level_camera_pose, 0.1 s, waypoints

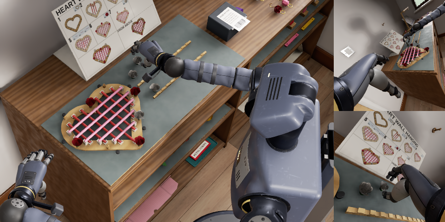R -19 1571 1295, -29 88 38, -55 -48 69, 40, tips 15 19 124, 24 74 126, 6 74 126, -10 41 66, -22 39 59. L -271 1373 685, 8 91 40, -8 40 -91, 96, tips 15 12 123, 21 -106 124, 4 -106 125, -13 -107 122, -28 -104 102. Camera 1621, 5 83 56, 100 -5 0
R495893574471588538445452569040t500500500i500500500m500500500r500500500l500500500 L432843421508591540492540409096t500500500i500500500m500500500r500500500l500500500

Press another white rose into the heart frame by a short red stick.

R494897575471588538445452569040t500500501i500499500m501499501 L432843421508592539493540409096
